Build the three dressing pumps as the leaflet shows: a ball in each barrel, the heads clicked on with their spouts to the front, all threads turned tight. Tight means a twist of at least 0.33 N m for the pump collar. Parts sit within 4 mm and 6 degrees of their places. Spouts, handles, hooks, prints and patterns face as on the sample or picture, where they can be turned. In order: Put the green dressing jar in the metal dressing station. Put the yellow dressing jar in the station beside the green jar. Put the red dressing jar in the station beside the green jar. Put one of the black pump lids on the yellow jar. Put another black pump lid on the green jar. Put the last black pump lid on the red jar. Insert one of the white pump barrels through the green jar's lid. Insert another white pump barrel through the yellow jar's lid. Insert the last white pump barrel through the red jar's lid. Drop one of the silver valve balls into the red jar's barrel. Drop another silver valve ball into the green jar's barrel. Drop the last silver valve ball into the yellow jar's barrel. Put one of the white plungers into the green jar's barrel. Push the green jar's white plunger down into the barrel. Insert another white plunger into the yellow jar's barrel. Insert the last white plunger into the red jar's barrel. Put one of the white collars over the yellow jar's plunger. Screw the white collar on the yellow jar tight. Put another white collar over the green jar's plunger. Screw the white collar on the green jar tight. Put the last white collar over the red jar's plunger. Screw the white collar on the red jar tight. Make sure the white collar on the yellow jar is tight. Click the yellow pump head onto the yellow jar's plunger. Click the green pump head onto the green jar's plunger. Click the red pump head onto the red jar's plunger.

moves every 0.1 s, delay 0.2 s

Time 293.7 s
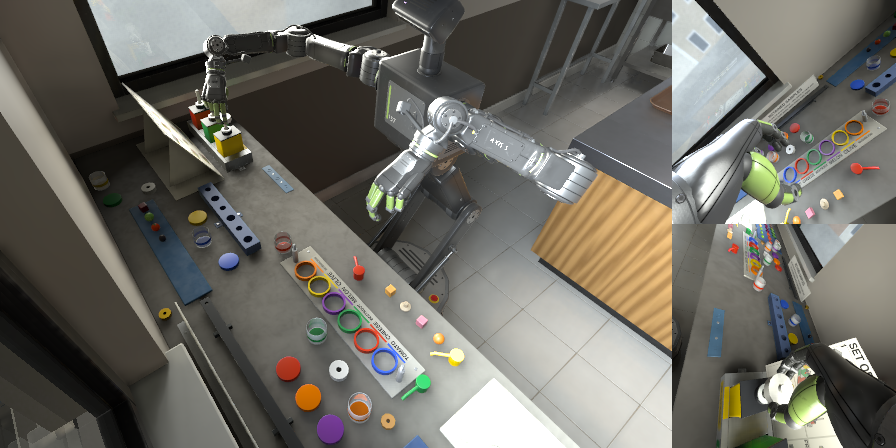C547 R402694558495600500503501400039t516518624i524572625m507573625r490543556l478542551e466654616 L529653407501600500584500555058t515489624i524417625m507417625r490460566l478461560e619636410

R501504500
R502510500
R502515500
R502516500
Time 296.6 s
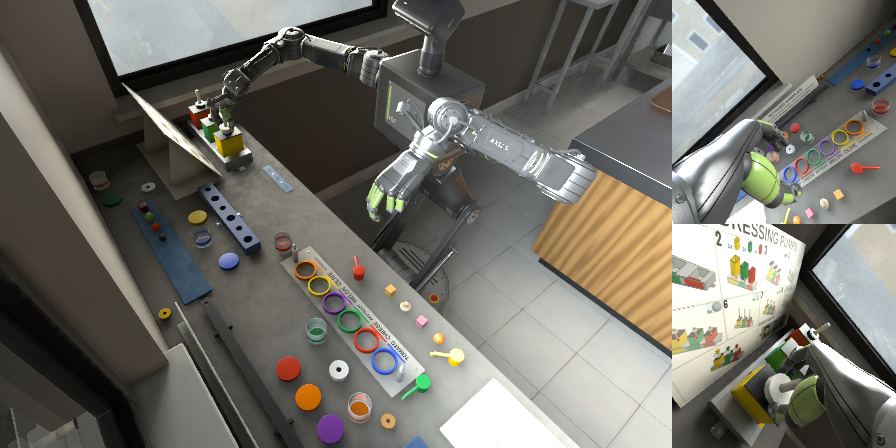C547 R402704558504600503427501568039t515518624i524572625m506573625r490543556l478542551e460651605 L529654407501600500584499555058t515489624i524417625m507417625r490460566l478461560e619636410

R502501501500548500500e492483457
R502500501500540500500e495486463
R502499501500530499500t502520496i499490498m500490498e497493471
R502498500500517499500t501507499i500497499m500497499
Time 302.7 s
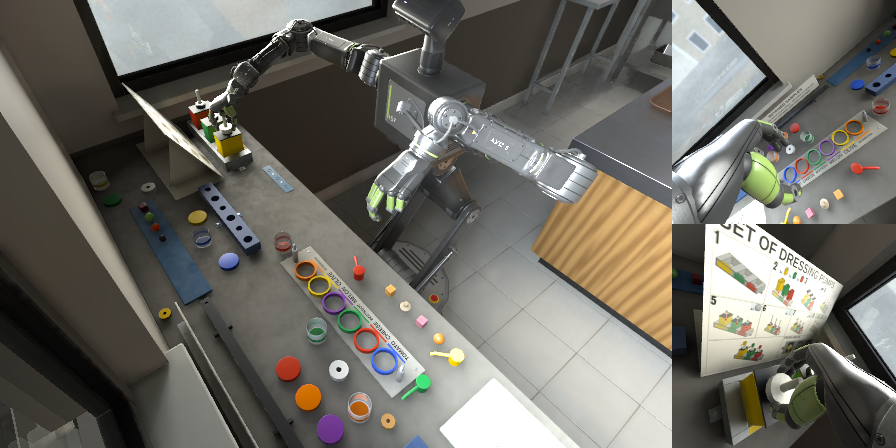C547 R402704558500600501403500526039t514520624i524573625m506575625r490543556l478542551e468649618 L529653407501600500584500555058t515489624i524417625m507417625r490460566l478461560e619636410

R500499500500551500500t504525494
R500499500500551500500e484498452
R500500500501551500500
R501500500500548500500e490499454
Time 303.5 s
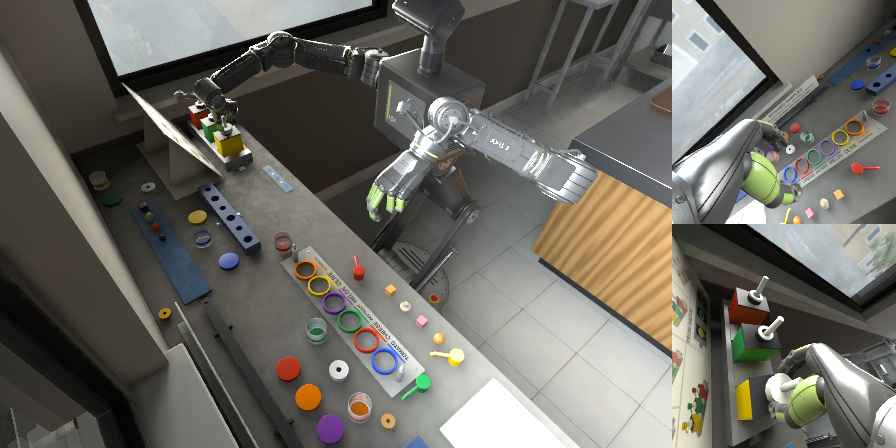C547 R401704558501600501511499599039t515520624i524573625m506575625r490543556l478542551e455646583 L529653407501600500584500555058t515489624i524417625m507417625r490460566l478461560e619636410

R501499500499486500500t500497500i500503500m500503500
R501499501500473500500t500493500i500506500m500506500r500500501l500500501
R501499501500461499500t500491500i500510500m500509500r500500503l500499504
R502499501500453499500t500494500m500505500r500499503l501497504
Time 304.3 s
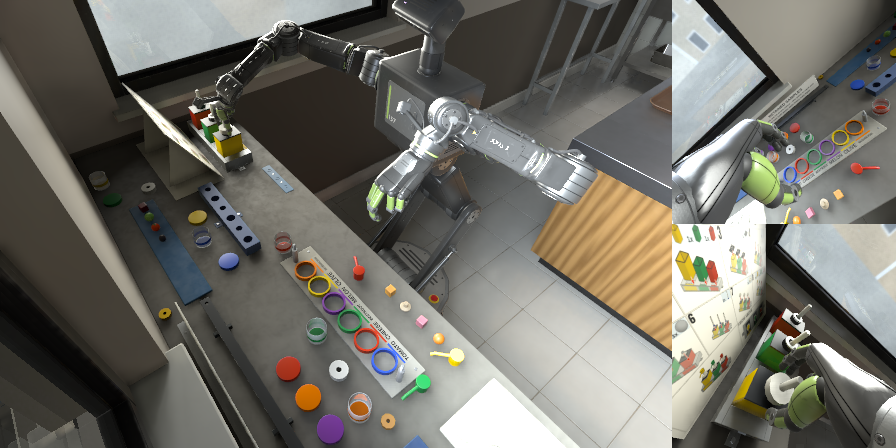C547 R401704557500600501438499579059t515510624i524584626m507584626r490541562l478540555e458643597 L529653407501600500584500555058t515489624i524417625m507417625r490460566l478461560e619636410

R502499501499450499500r500500502l501500502
R503499501499450499500
R502499502499452500500l500500502
R501499502499454500500
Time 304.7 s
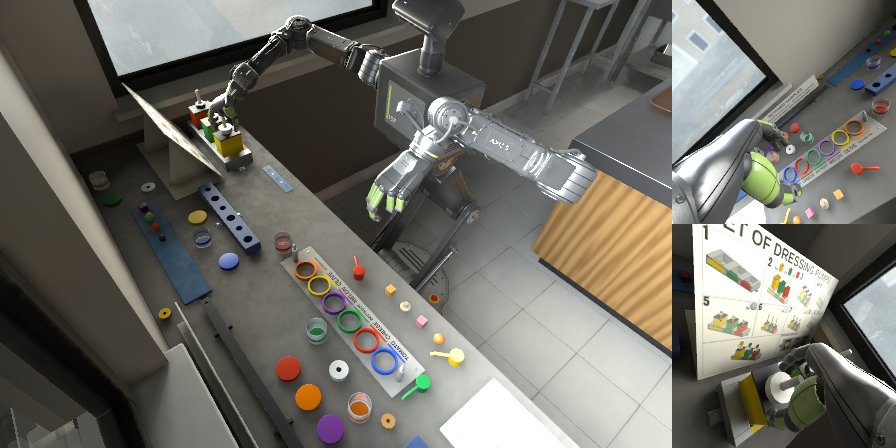C547 R402704558500600502401500514059t515510624i524583626m507584626r490541565l478540557e467646616 L529653407501600500584500555058t515489624i524417625m507417625r490460566l478461560e619636410

R501499502500458499500
R500499501500461499500l501500501
R500499501499462500500
R500499502499463500500e497498496
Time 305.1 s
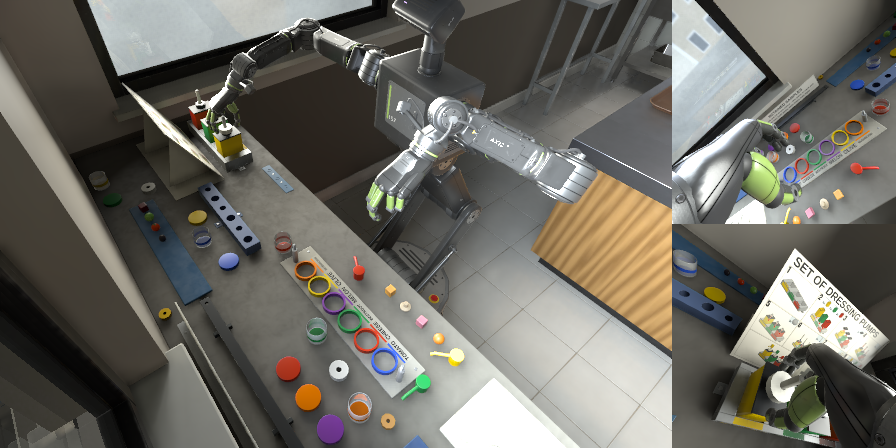C547 R402704558499600502414500449059t515510624i524583626m507584626r490541566l478540559e474651626 L529653407501600500584500555058t515489624i524417625m507417625r490460566l478461560e619636410

R500499502499463500500
R501498501500460500500e487504485
R502499500500456500500
R501500500500457499500t500511500i500490500m500489500
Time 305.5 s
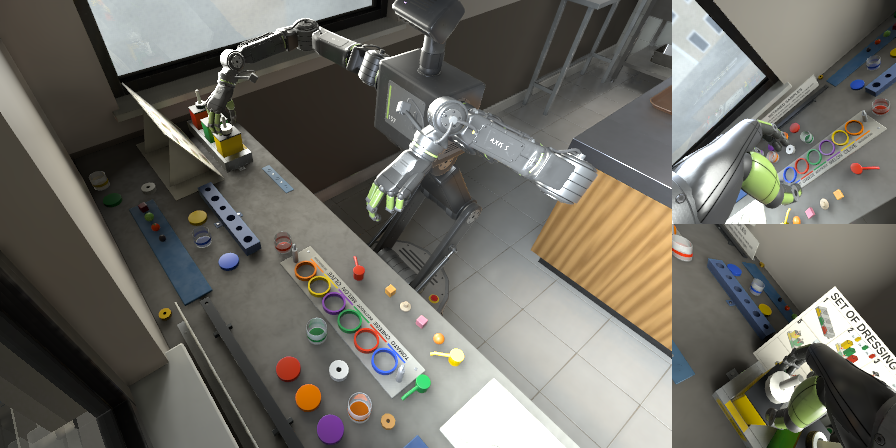C547 R401704559499600500454500411059t515510624i524583626m507584626r490541566l479540560e473651625 L529653407501600500584500555058t515489624i524417625m507417625r490460566l478461560e619636410

R500499500499464500500t500512500i500488500m500488500
R501498500499475500500t500511500i500488500m500487500
R502498500500488500500t500499500i500499500m500499500
Rt500508499i499496499m500496498r500500499l500500499
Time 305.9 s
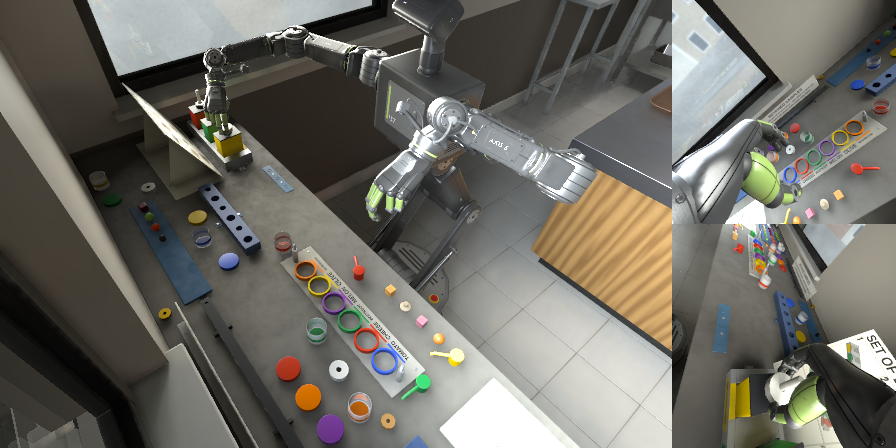C547 R401704559499600499510499401042t515518625i524575626m506575626r490541566l479540560e464653614 L529653407501600500584500555058t515489624i524417625m507417625r490460566l478461560e619636410

Rt501519496i499492498m499492497r500500497l500500497
Rt502527493i499488497m499488495
Rr500500497l500500497
Rt501526493i499486497m500486496r500500497
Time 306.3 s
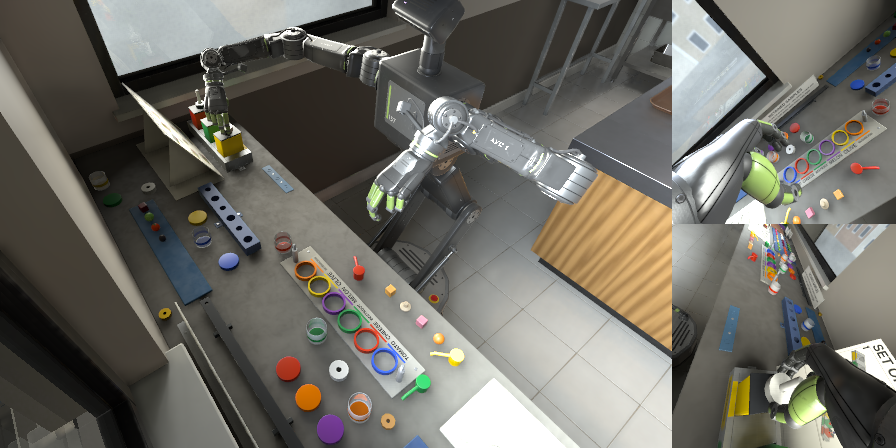C547 R402704559499600499516499401040t515519624i524574625m506574626r490541564l479540558e463653611 L529653407501600500584500555058t515489624i524417625m507417625r490460566l478461560e619636410

R501498500l501501498
Rr500500497l501501498
hold
R501497501r500500497l500500498
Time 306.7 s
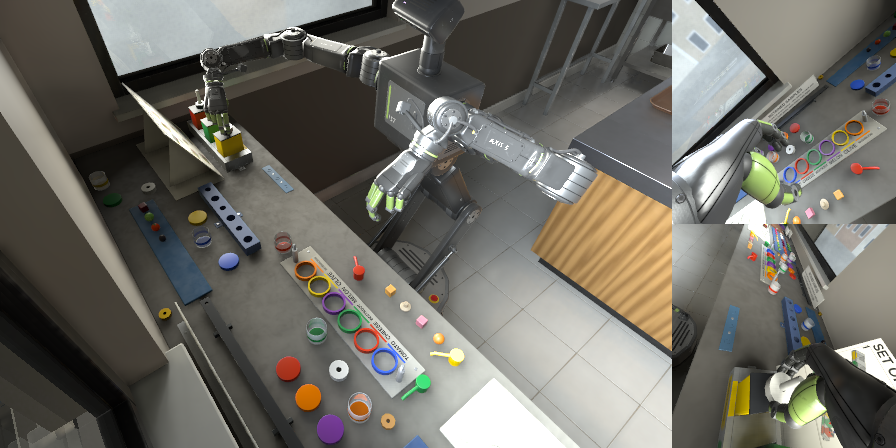C547 R401704559499600499516499401039t516520624i524574625m506574625r490540561l479540555e463653611 L529653407501600500584500555058t515489624i524417625m507417625r490460566l478461560e619636410

hold
Ri498486497r499501498l500500498
hold
R501498500500501500500
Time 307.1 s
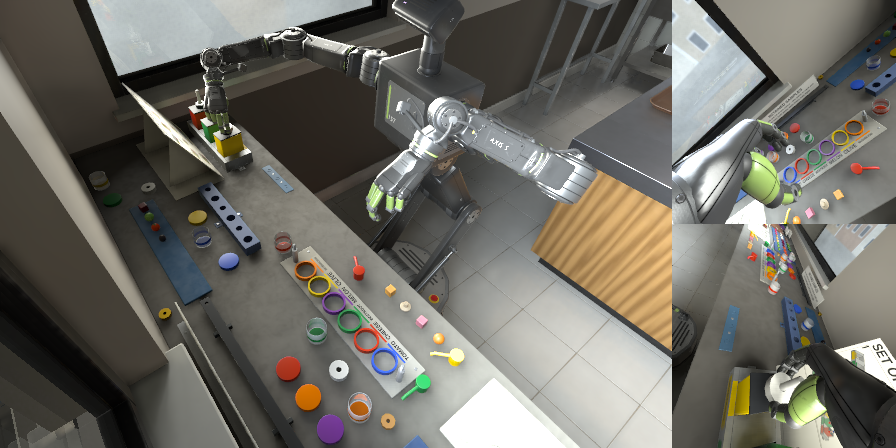C547 R401704559499600499516499401039t515520624i524574625m506574626r491540558l479541553e463653611 L529653407501600500584500555058t515489624i524417625m507417625r490460566l478461560e619636410

R502499500500511501500r500501499l500501499
R502499500500522501500
R502498500500533500500
R502498500501540500500r500502499
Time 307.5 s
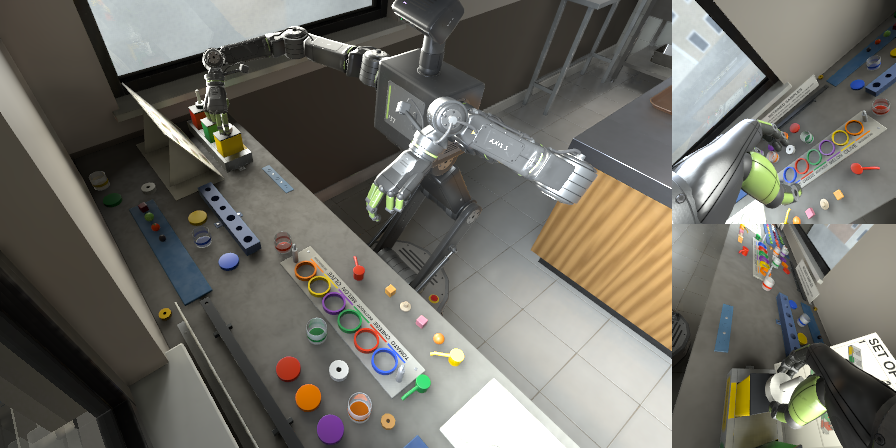C547 R401704559499600499505499400039t515520624i524574625m506574626r490542557l478541551e464653613 L529653407501600500584499555058t515489624i524417625m507417625r490460566l478461560e619636410

R502498500500542501500
R502499499500540501500
R502499499500538500500
R501498499500538500500
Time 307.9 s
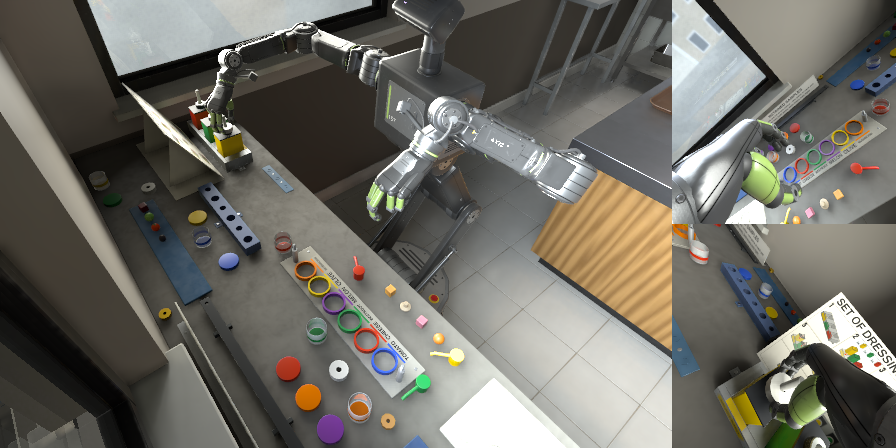C547 R402704559498600500449500414039t514520624i524573625m506574626r490543556l478542551e472654624 L529653407501600500584500555058t515489624i524417625m507417625r490460566l478461560e619636410

R501498499500539500500e500495499
R501499499500541501500
R501498499500544501500
R500498499500546500500
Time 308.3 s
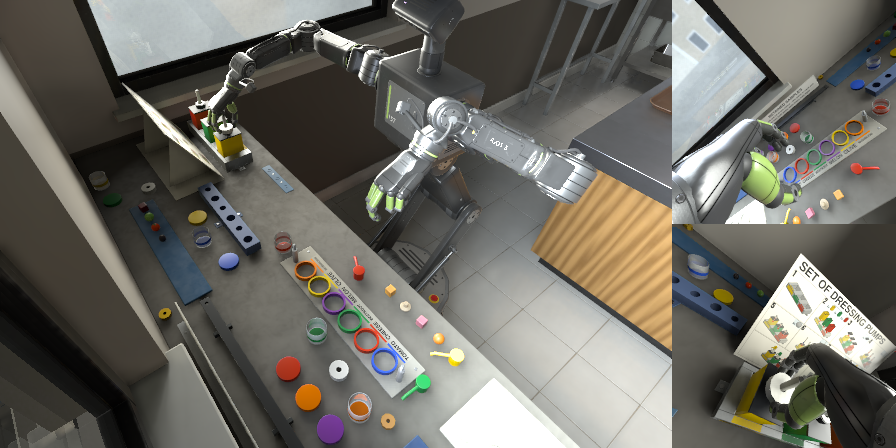C547 R402704558499600501410500456039t514520624i524573625m506574626r490543556l478542551e474653627 L529653407501600500584500555058t515489624i524417625m507417625r490460566l478461560e619636410

R500498499501549500500e479488470
R500499499501551500500t504526493
R499499500501551501500
R500499500501551500500e479492455
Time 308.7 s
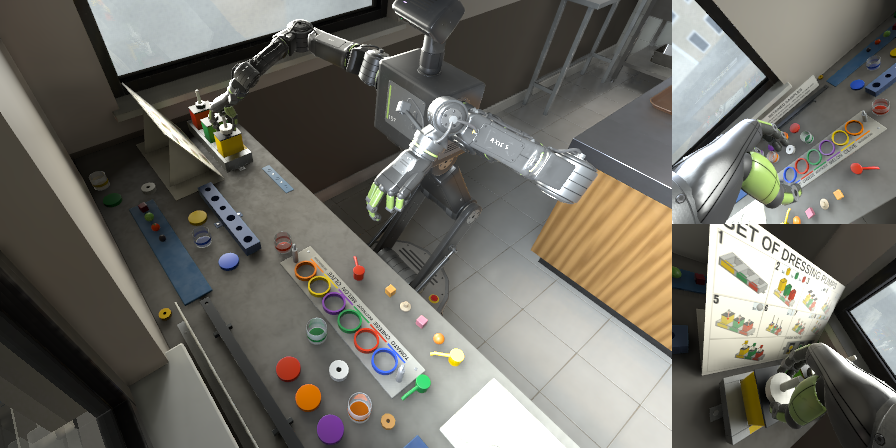C547 R402704558500600501403500524039t514520624i524573625m506574626r490543556l478542551e468650619 L529653407501600500584500555058t515489624i524417625m507417625r490460566l478461560e619636410

R500498500501551500500
R500498500501552500500
R501499500500552500500e487501453
R502500500500549500500e491497455
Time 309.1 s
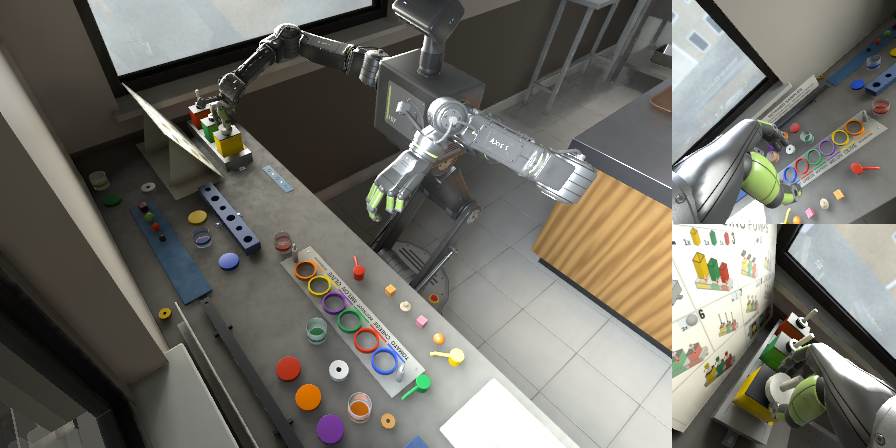C547 R401704558500600501446499584039t514520624i524573625m506574626r490543556l478542551e459647601 L529653407501600500584500555058t515489624i524417625m507417625r490460566l478461560e619636410

R502499500500540500500e494496461
R501498501500529500500t503519496i499490498m500490497
R501497501500516500500t501505499i500497499m500497499
R501498501500502500500t500499500i500501500m500501500
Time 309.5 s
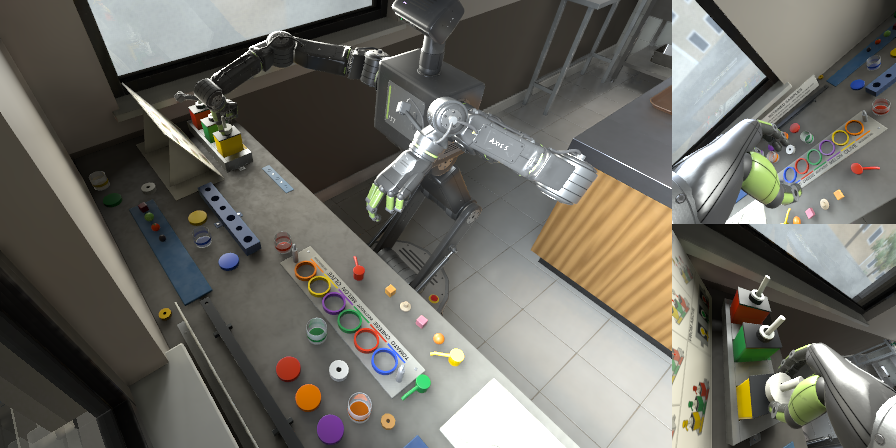C547 R401705557501600501510499600039t515520624i524573625m506574626r490543556l478542551e455646583 L529654407501600500584500555058t515489624i524417625m507417625r490460566l478461560e619636410

R501498500500487500500t500497500i500503500m500503500e501493506
R502498501500475499500t500495500i500505500m500505500
R502498501499463499500t500491500i500510500m500510500r500499502l500499501
R502500501499454499500t500493500m500507500r500498506l501498505
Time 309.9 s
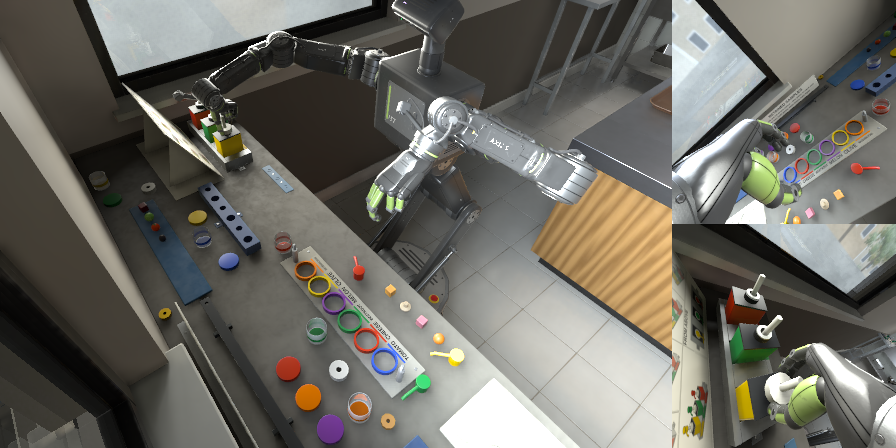C547 R401704557501600501505499600045t515517624i524576625m506577626r490543556l478542551e455645581 L529653407501600500584500555058t515489624i524417625m507417625r490460566l478461560e619636410

R502500501500450500500t500497500i500504500m500503500r500498504l500498504e511495541
R502499501500449500500i500499500r500498506l500499503
R502499501499450499500r500499505l501498503
R502500501499450499500r500499505l501499503e519506543
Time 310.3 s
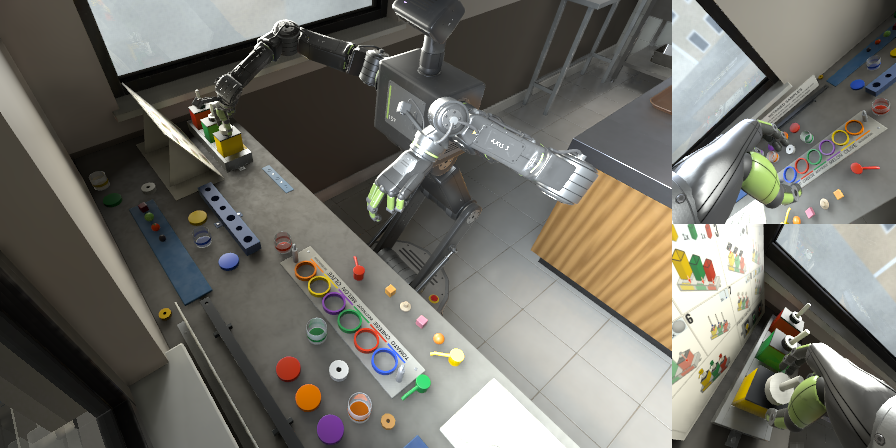C547 R401704557500600502440499580060t515510624i524585625m506584626r490541560l478540555e458642597 L529653407501600500584500555058t515489624i524417625m507417625r490460566l478461560e619636410

R502500501500450499500r500500502
R502499501500450500500r500500501l500500501
R502499501499452500500l500500501
R501499502499454499500
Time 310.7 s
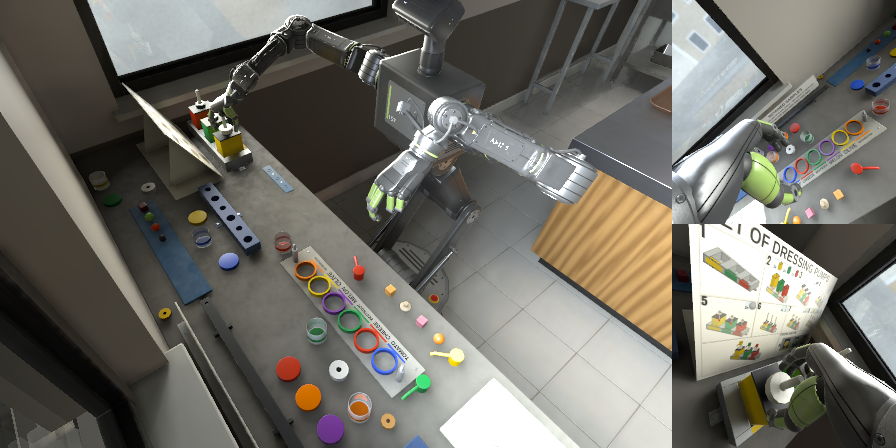C547 R402704558500600502401500516058t515510624i524583625m506584626r490540566l479538558e466645616 L529653407501600500584500555058t515489624i524417625m507417625r490460566l478461560e619636410

R500499502499457499500l500501501
R500499502499461500500
R501499501499463500500
R501499501500463499500
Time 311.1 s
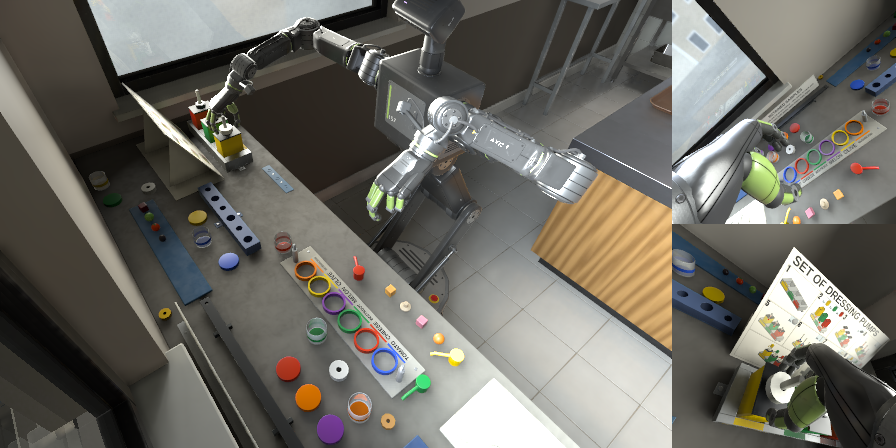C547 R402704558499600501413500450058t515510624i524583625m506584626r490540566l479539559e474651626 L529653407501600500584500555058t515489624i524417625m507417625r490460566l478461560e619636410

R500498501500462500500
R500499501500460500500
R501499501500457500500
R501499500499457500500t500510500i500490500m500490500
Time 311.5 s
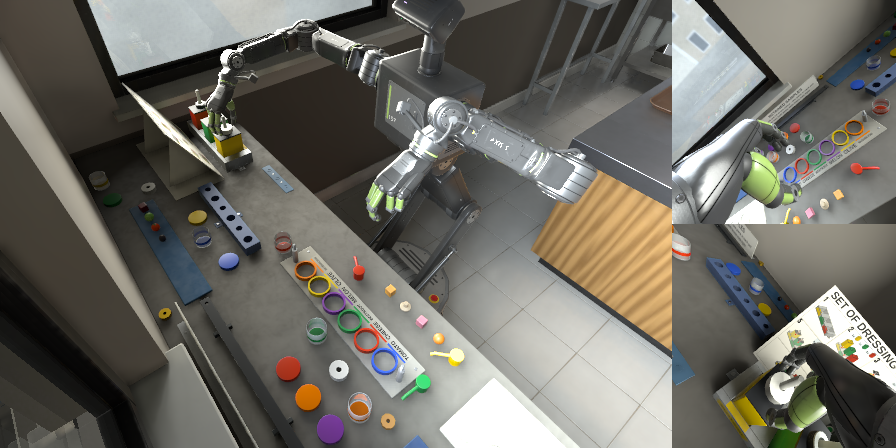C547 R402704559499600501453500412058t515510624i524583625m506584626r490540566l479539559e473652625 L529653407501600500584500555058t515489624i524417625m507417625r490460566l478461560e619636410

R501499500499463500500t500512500i500488500m500487500
R501499500500474500500t500512500i500488500m500487499
R501498500500487500500t501500500i499501500m500494499
R502498501t500507499i499497499
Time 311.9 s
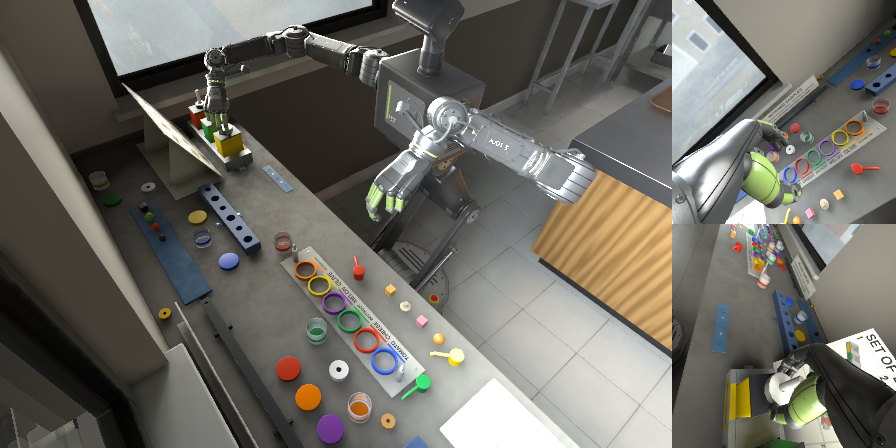C547 R401704559499600499509499400042t515518625i524574626m506575626r490540566l479539559e465653614 L529653407501600500584500555058t515489624i524417625m507417625r490460566l478461560e619636410

Rt501518496i499492498m500493497r500500497l500500498
Rt501527493i499487497m500488496l501500497
Rr500500497
Rt501526493i498485497m499486495r500500497l501501497
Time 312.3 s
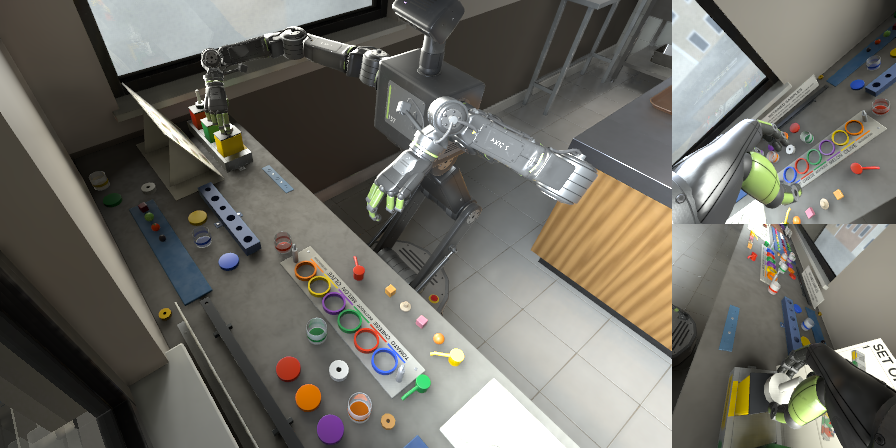C547 R402704559499600499516499401040t516519624i524574625m506574626r490540564l479539558e463653611 L529653407501600500584500555058t515489624i524417625m507417625r490460566l478461560e619636410

R501499500500504500500r500500497
R501499500500515500500r500500497l500500498
R502498500500527500500i498486497m500486496r500500497l500500498
R502498500501536501500
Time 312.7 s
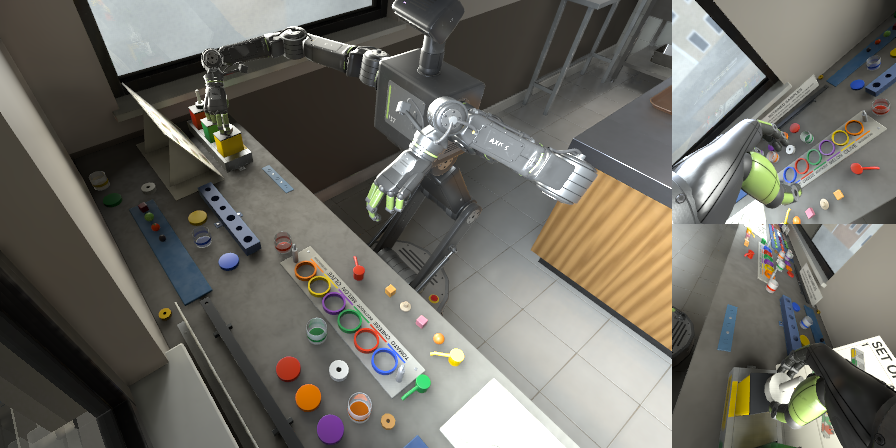C547 R401704559499600499511499401039t514519624i524573625m506573625r490540561l479540555e463653612 L529653407501600500584500555058t515489624i524417625m507417625r490460566l478461560e619636410

R502499500500541501500
R502499500500541501500t503526493r499501498l500501498
R502499499500539500500
R501499499500538500500
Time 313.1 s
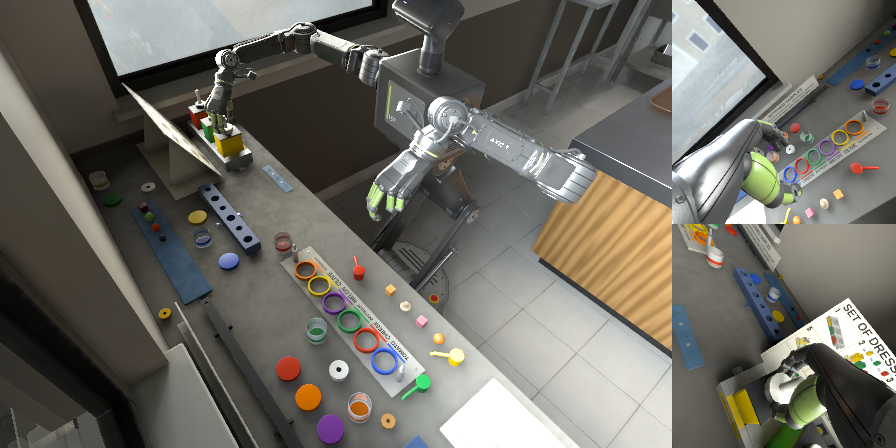C547 R402704559499600500457500410039t514520624i524573625m506573626r491540558l479540553e471653623 L529653407501600500584500555058t515489624i524417625m507417625r490460566l478461560e619636410

R501499499500538501500r500502499l500501499
R501499499500538501500e499495498
R501499499500541500500
R501499499500544500500
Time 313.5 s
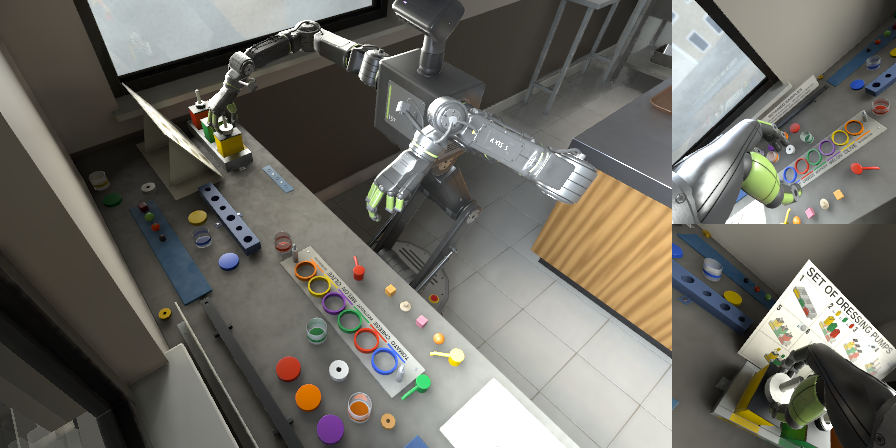C547 R402704558499600501415499447039t514519624i524573625m506573626r490542556l478541551e474653627 L529653407501600500584500555058t515489624i524417625m507417625r490460566l478461560e619636410

R500499499501547501500
R500499499501549500500e478488467
R500499499500551500500
R499499500501552501500
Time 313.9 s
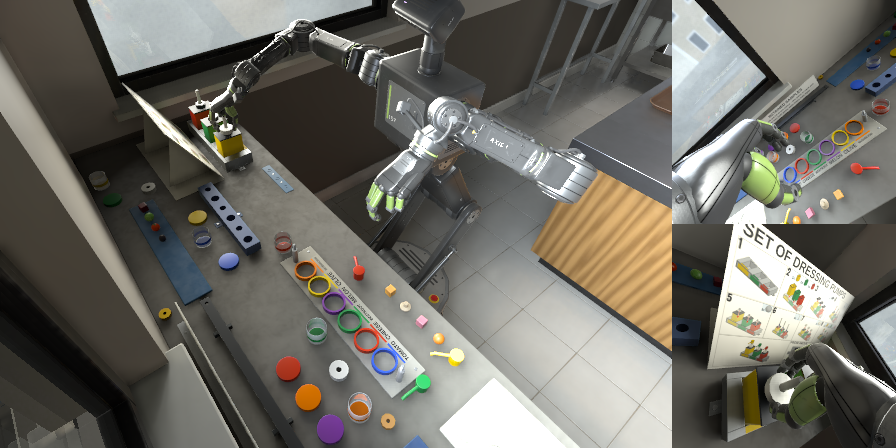C547 R402705558500600501401499511039t514519624i524573625m506573626r490542556l478542551e470650621 L529653407501600500584500555058t515489624i524417625m507417625r490460566l478461560e619636410

R500499500501551500500e479492453
R500499500500551500500
R500499500501551500500
R501500500501551499500e488501452
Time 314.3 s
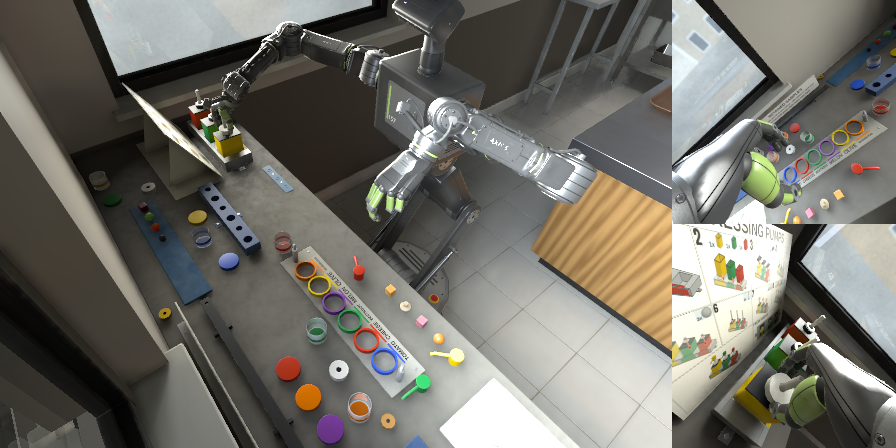C547 R401705558500600501436500577039t514519624i524573625m506573626r490542556l478542551e460646604 L529654407501600500584500555058t515489624i524417625m507417625r490460566l478461560e619636410

R501500500500547499500e492499456
R501499500500538500500t505526493
R502499500500526500500t502515498i499492499m500492498
R502498500500512500500t500501500i500499500m500499500
